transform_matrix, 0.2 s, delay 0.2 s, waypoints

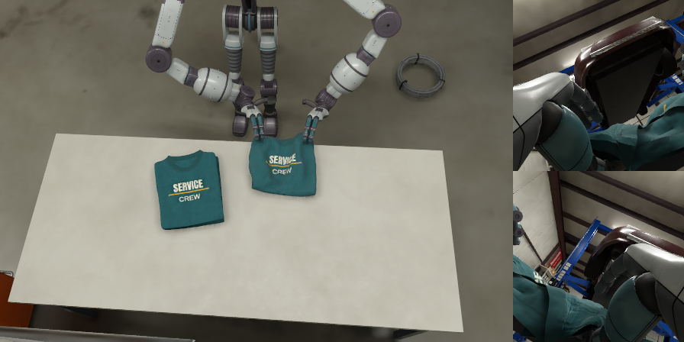R 558 91 817, 89 25 -38, 36 11 92, 61, tips 21 17 153, 30 99 155, 6 99 155. L 557 312 824, 90 -23 -37, -36 10 -93, 62, tips 22 -16 153, 30 -99 155, 6 -99 154. Base. Camera 1556 213 2638, -41 -6 -91, -8 100 -3
right matrix: -0.273 0.364 0.890 0.558 0.962 0.110 0.250 0.091 -0.007 0.925 -0.381 0.817; gripper: 0.061; thumb: 0.021 0.017 0.153; index: 0.030 0.099 0.155; middle: 0.006 0.099 0.155
left matrix: -0.246 -0.359 0.900 0.557 -0.969 0.100 -0.225 0.312 -0.009 -0.928 -0.372 0.824; gripper: 0.062; thumb: 0.022 -0.016 0.153; index: 0.030 -0.099 0.155; middle: 0.006 -0.099 0.154
base: 0.000 0.000 0.000

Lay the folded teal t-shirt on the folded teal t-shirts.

right matrix: -0.273 0.356 0.893 0.557 0.962 0.107 0.251 0.091 -0.006 0.928 -0.372 0.818; gripper: 0.052; thumb: 0.021 0.023 0.153; index: 0.030 0.094 0.155; middle: 0.006 0.094 0.155
left matrix: -0.246 -0.368 0.897 0.555 -0.969 0.104 -0.223 0.313 -0.011 -0.924 -0.383 0.824; gripper: 0.054; thumb: 0.022 -0.022 0.153; index: 0.030 -0.094 0.155; middle: 0.006 -0.094 0.154
base: 0.000 0.001 0.000
